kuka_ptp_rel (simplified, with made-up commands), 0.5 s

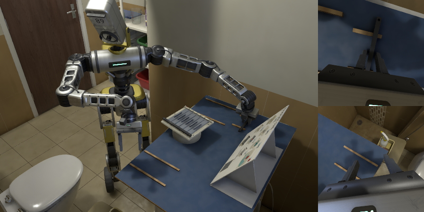R joints 87 12 -89 83 -122 85 81, 561 -17 983, 49 -8 -87, -15 -99 0, 72. L joints 59 66 -64 46 -114 86 109, 383 665 864, -20 24 -95, 77 63 0, 26. Torso joints 424. Base. Camera 1411 -67 1810, -80 17 -58, 22 98 -1

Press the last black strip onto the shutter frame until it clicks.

R: PTP_REL {A1 0.01, A2 0.07, A3 0.01, A4 0.13, A5 -0.01, A6 0.02, A7 0.05}
L: PTP_REL {A1 1.43, A2 1.27, A3 0.28, A4 1.96, A5 -0.33, A6 2.20, A7 0.19}
L: GRIP(0.0)
